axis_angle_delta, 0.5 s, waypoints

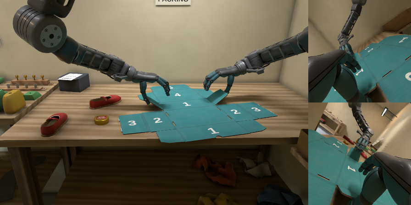R 346 -170 54, -4 40 -92, -8 91 40, 75, tips 15 1 124, 21 91 125, 4 91 125, -12 91 122. L 274 94 55, 3 -41 -91, -9 91 -41, 74, tips 15 -2 124, 21 -91 126, 4 -91 125, -12 -91 122. Base. Camera -640 119 397, 93 -1 -37, -1 -100 0

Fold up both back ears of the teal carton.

right position: -1.4 1.6 2.2; rotation: 0.78 0.03 -0.63 6.2; gripper: 7.1; thumb: 0.1 0.4 0.0; index: 0.0 0.0 0.0; middle: 0.0 -0.1 0.0; ring: 0.0 0.0 0.0
left position: 3.2 -4.2 2.3; rotation: -0.94 -0.07 -0.35 5.0; gripper: 7.2; thumb: -0.1 -0.2 0.0; index: 0.0 0.0 0.0; middle: 0.0 0.0 0.0; ring: 0.0 0.0 0.0
base: 0.0 0.0 0.0
